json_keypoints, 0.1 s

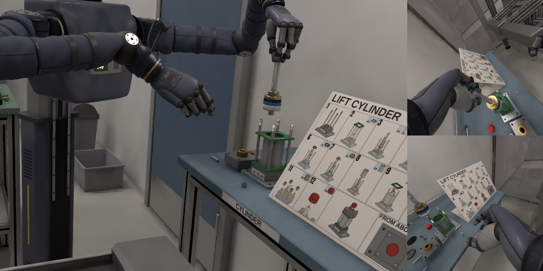R 495 -64 205, 12 70 -71, 99 -17 0, 18, tips 15 24 124, 15 70 125, 6 43 74, -10 40 66, -21 39 59. L 568 162 328, 7 -5 -100, -86 50 -8, 7, tips 15 -35 124, 24 -56 125, 6 -58 125, -10 -43 56, -22 -42 51. Base. Camera 1055 -956 427, -51 82 -26, 84 54 9
{"right": {"points": [480.6, -147.4, 289.5, 476.4, -60.4, 204.8, 513.9, -67.0, 204.7], "thumb": [14.9, 23.6, 124.4], "index": [15.1, 70.0, 125.2], "middle": [6.3, 43.3, 74.3], "ring": [-10.2, 40.4, 65.9], "little": [-21.4, 39.2, 59.4]}, "left": {"points": [559.2, 167.4, 447.3, 556.0, 168.6, 326.6, 579.4, 155.1, 328.9], "thumb": [15.0, -34.7, 124.3], "index": [24.1, -55.8, 125.2], "middle": [6.1, -57.8, 125.0], "ring": [-10.1, -43.2, 55.7], "little": [-22.1, -41.8, 50.8]}, "base": [0.0, 0.0, 0.000]}

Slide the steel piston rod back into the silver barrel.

{"right": {"points": [480.0, -147.5, 289.7, 475.8, -60.5, 205.1, 513.2, -67.0, 205.1], "thumb": [15.1, 23.7, 124.4], "index": [15.0, 70.1, 125.2], "middle": [6.2, 43.3, 74.3], "ring": [-10.3, 40.4, 66.0], "little": [-21.7, 38.7, 59.5]}, "left": {"points": [577.3, 159.9, 448.0, 578.2, 159.1, 327.6, 595.4, 149.2, 329.5], "thumb": [15.9, -46.1, 120.9], "index": [22.8, -50.9, 123.9], "middle": [5.8, -53.2, 123.2], "ring": [-10.2, -43.5, 55.6], "little": [-21.5, -41.9, 51.2]}, "base": [-0.1, 0.0, 0.000]}
